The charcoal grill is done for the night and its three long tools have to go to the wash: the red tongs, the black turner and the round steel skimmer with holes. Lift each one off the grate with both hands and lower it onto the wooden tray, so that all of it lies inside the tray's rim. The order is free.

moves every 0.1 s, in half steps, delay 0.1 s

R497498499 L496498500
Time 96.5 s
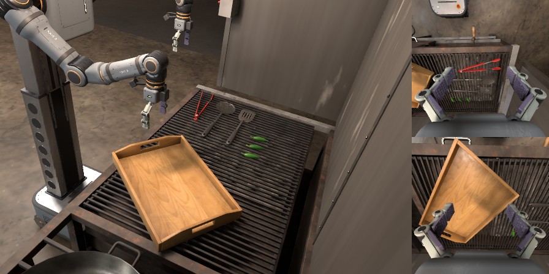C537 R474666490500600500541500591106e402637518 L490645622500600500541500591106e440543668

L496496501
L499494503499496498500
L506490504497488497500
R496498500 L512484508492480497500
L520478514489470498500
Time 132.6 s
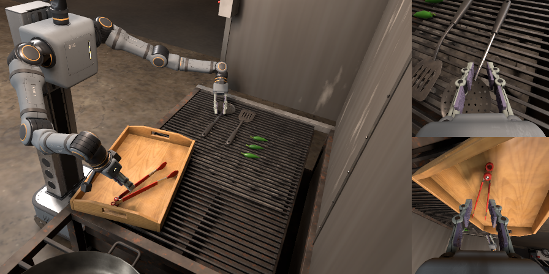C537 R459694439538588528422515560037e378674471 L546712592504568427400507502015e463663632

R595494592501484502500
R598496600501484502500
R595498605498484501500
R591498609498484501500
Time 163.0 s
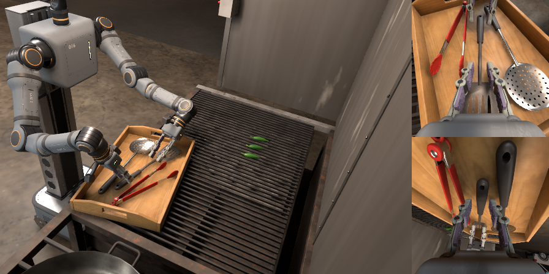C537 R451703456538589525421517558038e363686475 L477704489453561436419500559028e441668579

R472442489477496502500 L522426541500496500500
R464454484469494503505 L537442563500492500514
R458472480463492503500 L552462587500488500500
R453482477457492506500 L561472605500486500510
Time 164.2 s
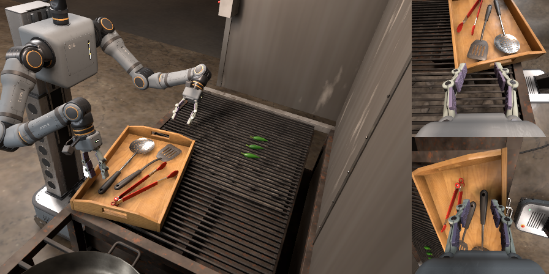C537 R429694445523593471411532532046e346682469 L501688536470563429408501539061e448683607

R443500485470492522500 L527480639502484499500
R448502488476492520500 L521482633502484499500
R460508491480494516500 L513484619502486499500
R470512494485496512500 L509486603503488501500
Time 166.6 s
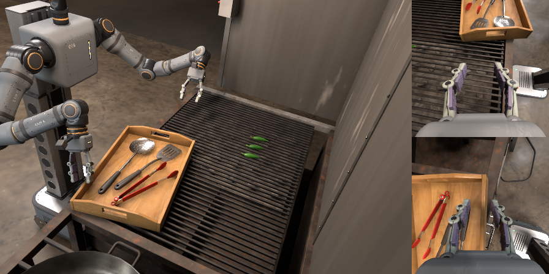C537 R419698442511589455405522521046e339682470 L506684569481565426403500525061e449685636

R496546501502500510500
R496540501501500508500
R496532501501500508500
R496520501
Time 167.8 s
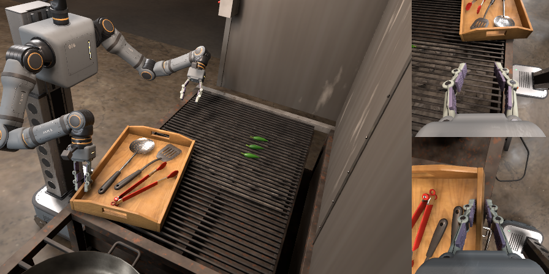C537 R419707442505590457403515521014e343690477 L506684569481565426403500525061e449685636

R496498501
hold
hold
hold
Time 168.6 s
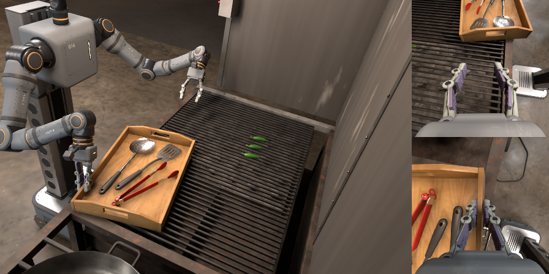C537 R421707441504590457403513518013e348692480 L505684569481565426403500525061e449685636

R589496481500472494500
R602496476500466494500
R613496470499464492500 L499498503
R615496465499462492500
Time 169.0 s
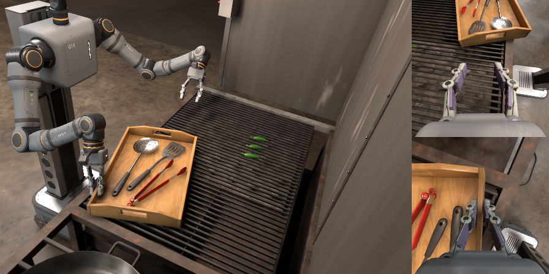C537 R436707437510591459401513503013e362694484 L506684569481565426403500525061e449685636

R615496459499460492500
R615496452500460494500
R612494445499462492500
R610494439499462492500
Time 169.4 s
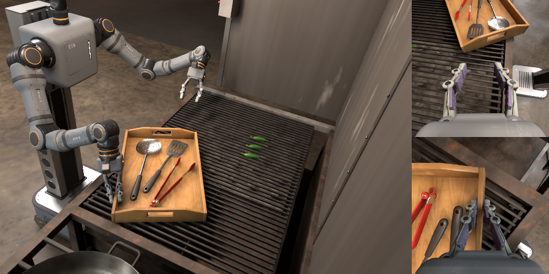C537 R453707430518591462402513483013e377690485 L506684569481565426403500525060e449685636

R604494435499462492500
R595494430499464492500 L498498501
R584494428499466492500
R574494425499470492500
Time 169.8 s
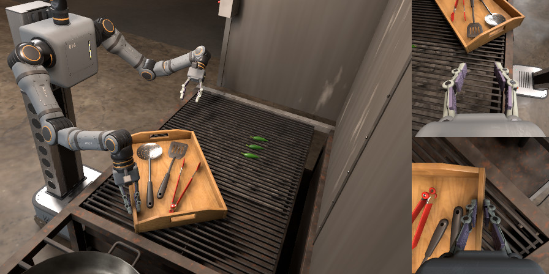C537 R469707420525591467407513465014e390678482 L506684569481565426403500525061e449685636

R558494429497474493500
R546494435499478492500
R535494446499482492500
R524494457500486494500
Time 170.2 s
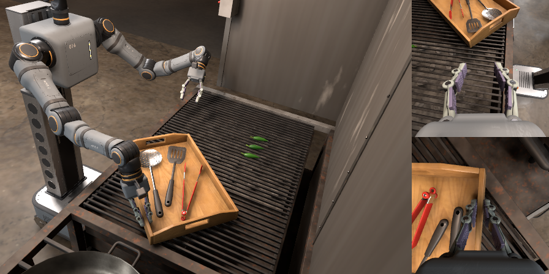C537 R478707409530591470412514454014e398663479 L506684569481565426403500525061e449685636

hold
R505494485500494496500
R499494496500496496500
hold
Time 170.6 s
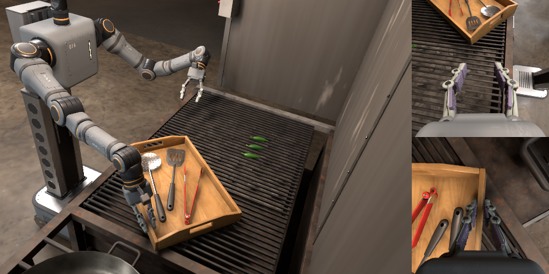C537 R480707406531590471414514451014e401653477 L506684569481565426403500525061e449685636

hold
hold
R493496505500500500500
hold
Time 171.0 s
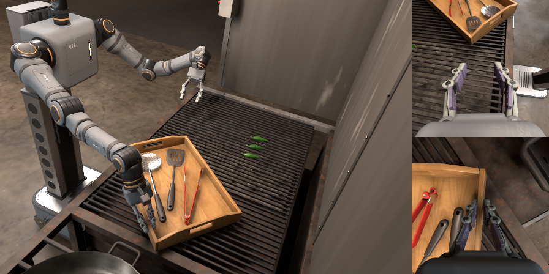C537 R480707406531590471414514451014e401654477 L506684569481565426403500525061e449685636

hold
hold
R493496505500500500500
hold
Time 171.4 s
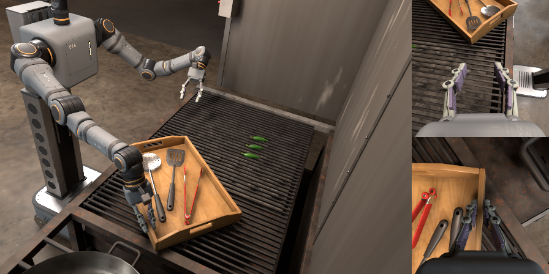C537 R480707406529591470413512452013e402653478 L506684569481565426403500525061e449685636

hold
hold
R495496504501498497533
hold
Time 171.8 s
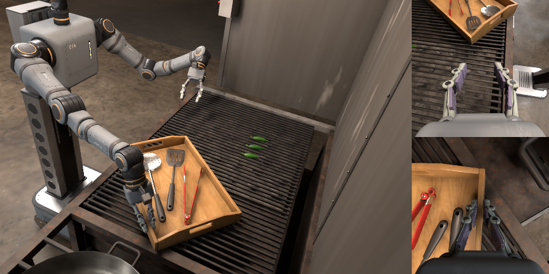C537 R480707406528591469413511452013e402652478 L506684569481565426403500525061e449685636

hold
hold
hold
hold
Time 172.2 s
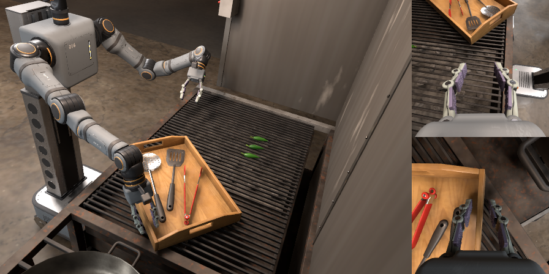C537 R480707406529591470413512452046e402652478 L506684569481565426403500525060e449685636

hold
R495480504502496493500
R496452501503496492500
R491422505
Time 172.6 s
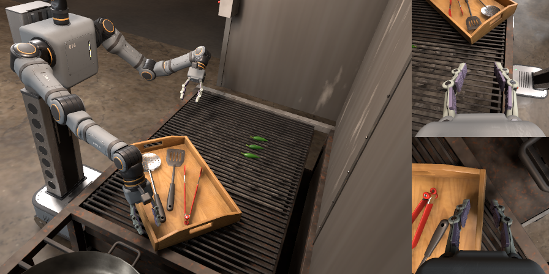C537 R480705405532590471414514451046e401654477 L506684569481565426403500525061e449685636

R483400513504498499508
R467394532507500506500
R448396550511500513512
R435410561515500516500
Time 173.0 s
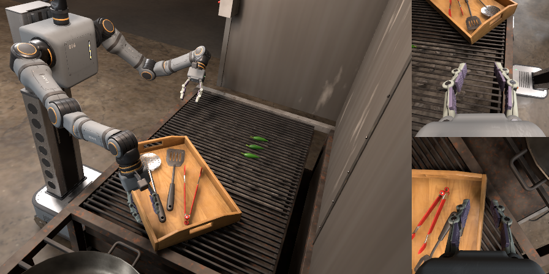C537 R476689409531591473414515451051e399657476 L506684569481565426403500525061e449685636

R432424562516500515509
R440442555515500516500
R451454544513500512500
R466470530510500509500
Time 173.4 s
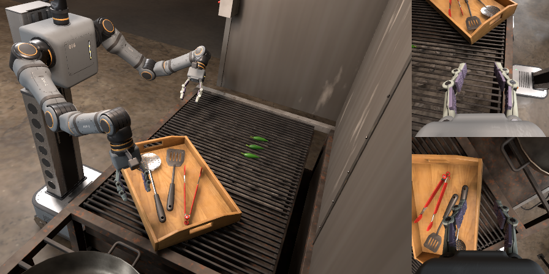C537 R467679417524595480413512452060e396660475 L506684569481565426403500525061e449685636

R479482519
hold
hold
R496496501501500502500
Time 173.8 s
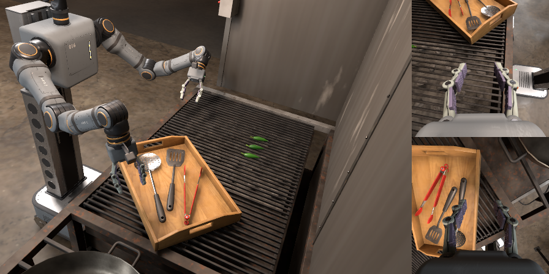C537 R465677419522596482413511452060e396660475 L506684569481565426403500525061e449685636

hold
hold
hold
hold
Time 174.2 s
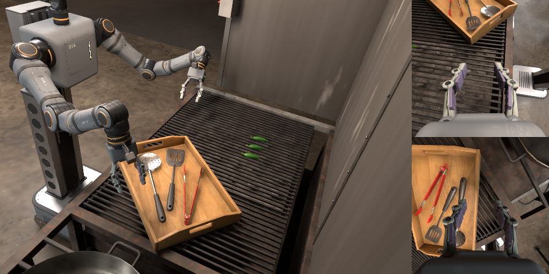C537 R465677419521596483413511452060e396659475 L506684569481565426403500525061e449685636

hold
hold
hold
hold
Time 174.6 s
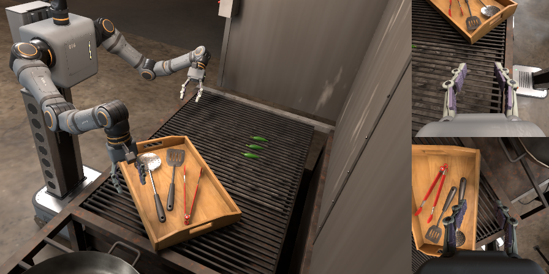C537 R465677419521596483413511452060e396659475 L506684569481565426403500525061e449685636

hold
hold
hold
hold
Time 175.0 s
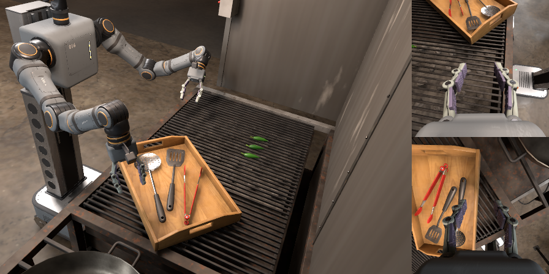C537 R465677419521596483413511452060e396659475 L506684569481565426403500525061e449685636

hold
hold
hold
hold
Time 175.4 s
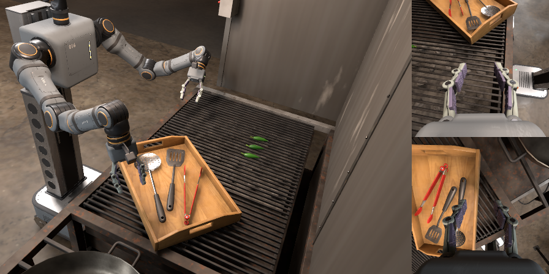C537 R465677419521596483413511452060e396659475 L506684569481565426403500525061e449685636

done
